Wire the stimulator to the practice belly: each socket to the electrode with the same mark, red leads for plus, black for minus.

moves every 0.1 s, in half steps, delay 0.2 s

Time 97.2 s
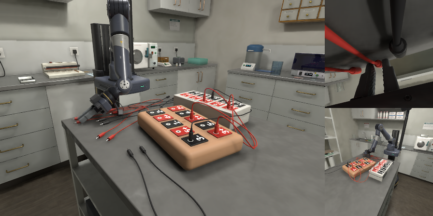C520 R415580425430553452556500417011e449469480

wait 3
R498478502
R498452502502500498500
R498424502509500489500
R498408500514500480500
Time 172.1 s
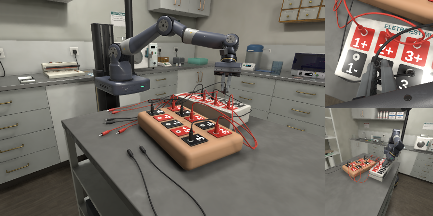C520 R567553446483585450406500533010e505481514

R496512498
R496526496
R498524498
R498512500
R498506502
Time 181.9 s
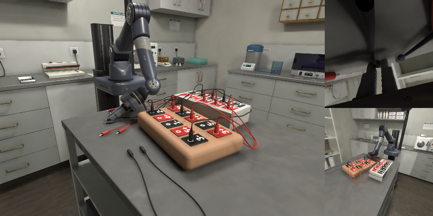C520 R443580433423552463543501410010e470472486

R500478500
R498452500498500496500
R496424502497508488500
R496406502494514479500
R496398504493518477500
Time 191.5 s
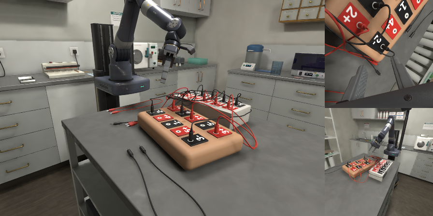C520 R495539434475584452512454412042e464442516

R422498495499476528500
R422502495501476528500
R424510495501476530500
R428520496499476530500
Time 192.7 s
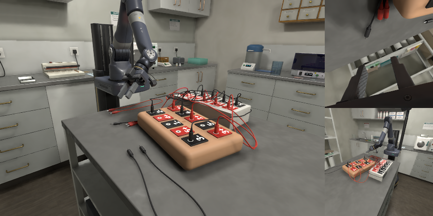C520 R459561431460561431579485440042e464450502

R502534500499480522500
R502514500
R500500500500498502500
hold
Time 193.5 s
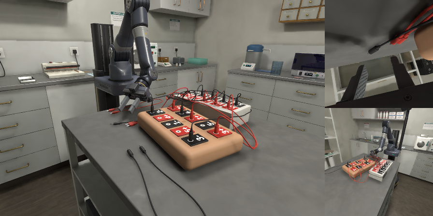C520 R460571431461553425589500455042e468459496

R470520464
R479524473
R488528484
R493528493
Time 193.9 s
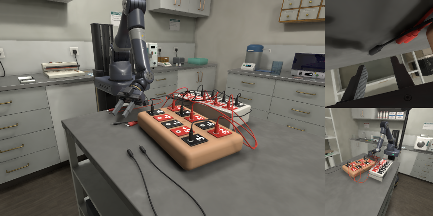C520 R454575423461553425589500454042e465463489

R498520498
R500512502
R500504502
hold
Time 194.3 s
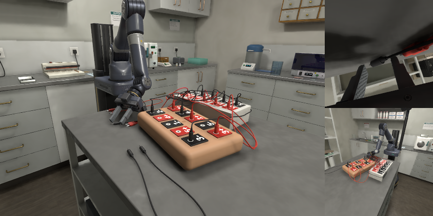C520 R453580421461553425589500454042e465467486

R498500502500500500460
R498500502500500500460
R500500500500500500460
hold
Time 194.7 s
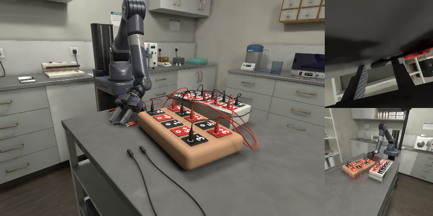C520 R452580422460553425588501453036e465467486

R500500500
hold
hold
hold
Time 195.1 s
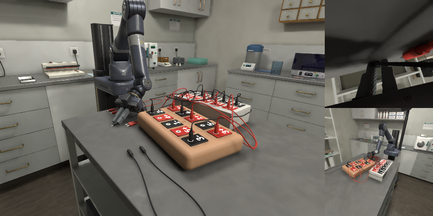C520 R453580422460553425589501454010e465468486

hold
hold
hold
hold
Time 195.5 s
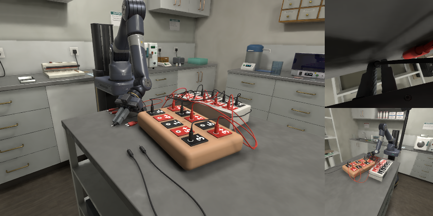C520 R453580422460553425589501454010e465468486

R500482500
R498462500500502496500
R496442502506508487500
R494428501511514477500
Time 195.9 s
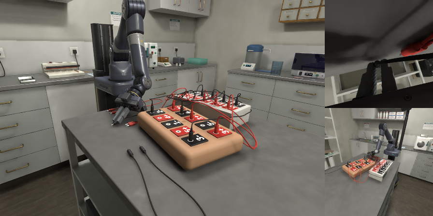C520 R453577421460553425588500453010e464464488

R494424501513518473500
R496424502513520473500
R496424502513520471500
R496424502513520471500
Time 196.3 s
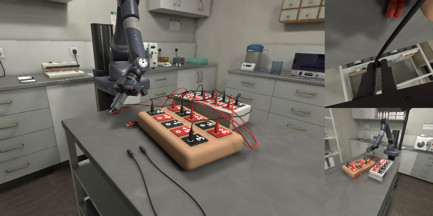C520 R452561421463567435581488442010e456449500

R500424498513520471500
R506428497513520471500
R517432490513518471500
R528438483513518471500
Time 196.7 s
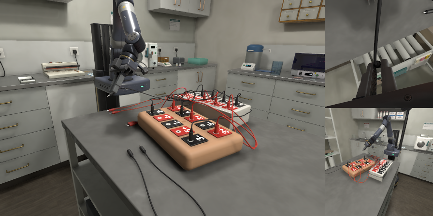C520 R453544421470580447567478429010e448440510

R541452475513518471500
R552464470514518469500
R558478466514518469500
R561486463513520471500
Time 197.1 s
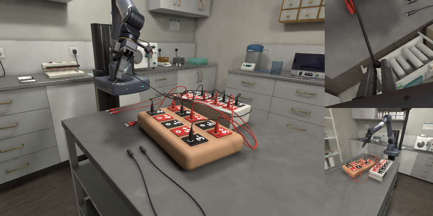C520 R461533415482590459551473418010e447440509

R563496461513520471500
R563502463513518471500
R561502463511518471500
R561502461511518471500
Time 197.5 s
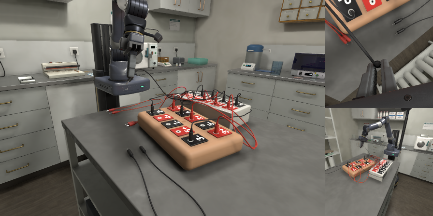C520 R475532406497596471532473409010e451447499

R563502463511518471500
R563506463511518471500
R561512463511520471500
R558520464513520471500
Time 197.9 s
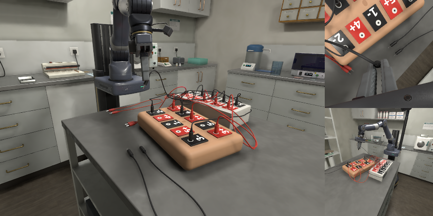C520 R489533398514597479513477403010e454458489

R554534468513518471500
R545548473511518471500
R528562485511520471500
R513568495512520469500
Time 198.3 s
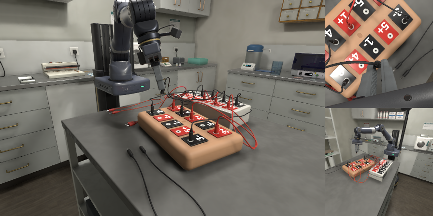C520 R501541390532594486495487401010e456473479

R504560500512518469500
R500544502511516473500
R500522502506510485500
R500506502503504494500
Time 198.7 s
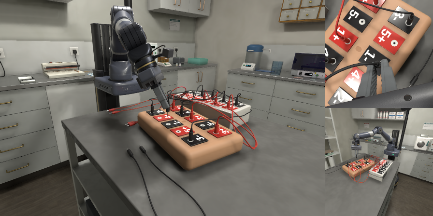C520 R503554390550586488479499402010e453478475

hold
hold
hold
hold
R500500504
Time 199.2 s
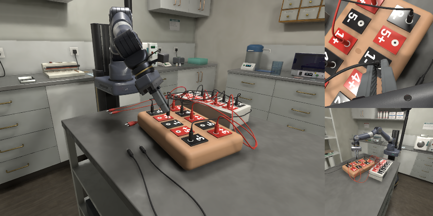C520 R503555390551585488477501403010e452479475

hold
R500498504
hold
hold
R502510504
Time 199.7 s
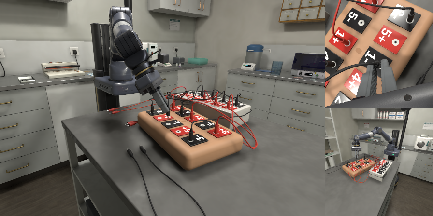C520 R503555390551585488477500403010e452478475

R504520504
R502518504
R500510502
R500508502
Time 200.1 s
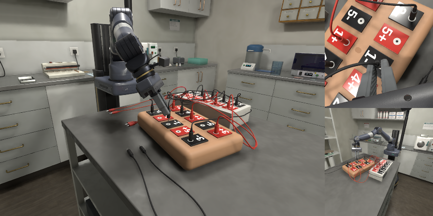C520 R504558391551585488477501403010e453479475

R500510502
R498510502
R498512502
R500510502
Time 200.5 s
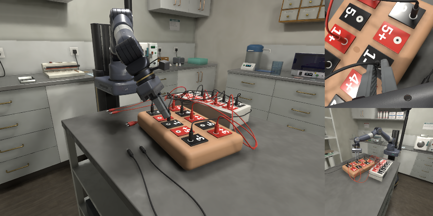C520 R504560391551585488477500403010e453480474

R500506502
hold
hold
hold
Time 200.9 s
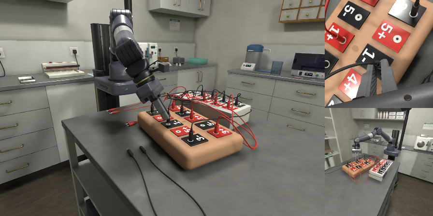C520 R504562390551585488477500403010e453481474

hold
hold
R500508502
R500514502
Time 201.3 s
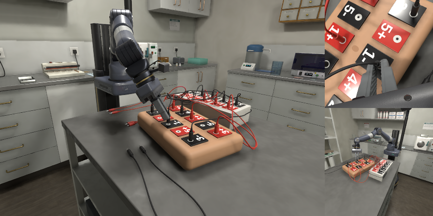C520 R504562390551585488477500403010e453481474

R500522502
R500532502
R500530502
hold
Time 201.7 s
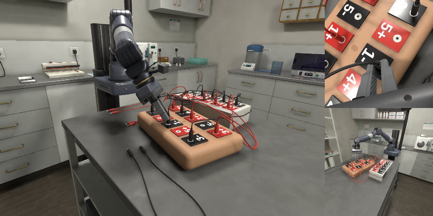C520 R504563390552584488477500403011e453482473

hold
R500512502
R500502502
R500498502
R500494502
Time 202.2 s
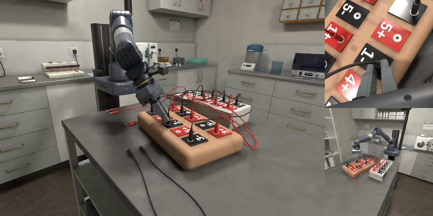C520 R504563390552584488477500403010e453482473

hold
hold
R500494502498500500517
hold
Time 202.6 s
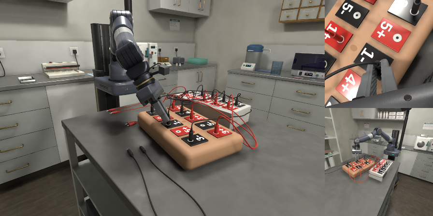C520 R504563390551585488477501403010e453482474

hold
R498500504
hold
hold
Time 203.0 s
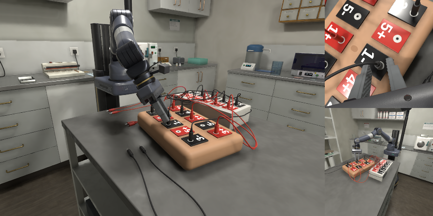C520 R504563391551585488477500403027e453481474

R494490503500500500484
R485474504
R475454507
R469438509
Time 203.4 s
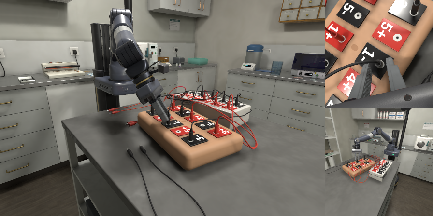C520 R503561391551585488477500403018e452479475

R466434514500494504500
R467438524499482512500
R462452536498474518500
R452472547496470518500
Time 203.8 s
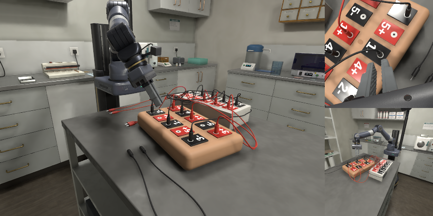C520 R496547394549587490483498401011e449470479

R445486554496470518500
R443492556496472520500
R443496556496472520500
R443498558496470520500
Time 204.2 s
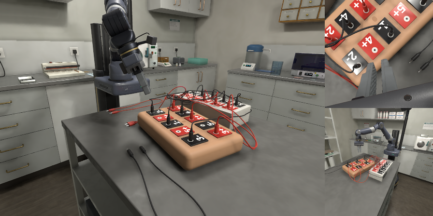C520 R485543404538593497506494400011e446460485

R445504556496470520500
R445512554498472520500
R450524551498472520500
R455538545496472518500
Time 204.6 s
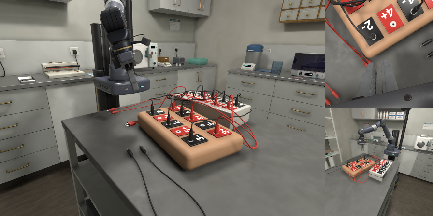C520 R471545418522597501531494405011e443452492

R468552533496472518500
R482566518496472520500
R495566507496470520500
R500554500496472520500
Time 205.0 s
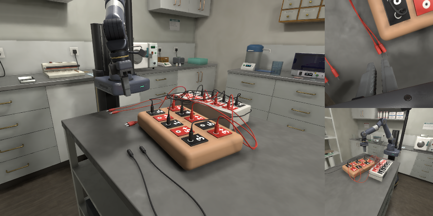C520 R465556424510599501549496413011e444451493

R502534500496478514500
R500514500499490506500
R498500502500498502500
hold
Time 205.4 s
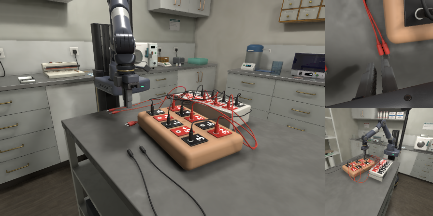C520 R465564423500600500563500422011e448455490

R500498502
R494508497
R485522488
R480536484
